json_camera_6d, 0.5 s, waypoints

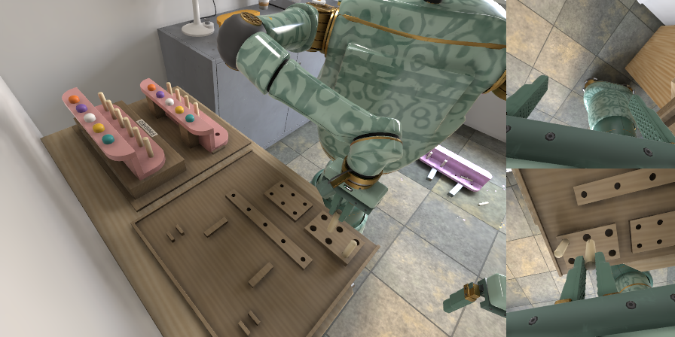R 192 98 585, -5 68 73, -69 -55 47, 14. L 429 282 484, -5 67 74, -91 -34 25, 110. Base. Camera 638, 5 -68 -74
{"right": {"position": [0.192, 0.098, 0.585], "rotation": [-0.719, 0.483, -0.500, -0.693, -0.549, 0.467], "gripper": 0.014}, "left": {"position": [0.429, 0.282, 0.484], "rotation": [-0.417, 0.657, -0.628, -0.908, -0.336, 0.251], "gripper": 0.110}, "base": [0.000, 0.000, 0.000]}

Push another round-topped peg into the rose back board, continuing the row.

{"right": {"position": [0.118, 0.010, 0.582], "rotation": [-0.718, 0.484, -0.499, -0.694, -0.551, 0.464], "gripper": 0.000}, "left": {"position": [0.428, 0.282, 0.484], "rotation": [-0.418, 0.657, -0.628, -0.907, -0.337, 0.251], "gripper": 0.110}, "base": [0.000, 0.000, 0.000]}
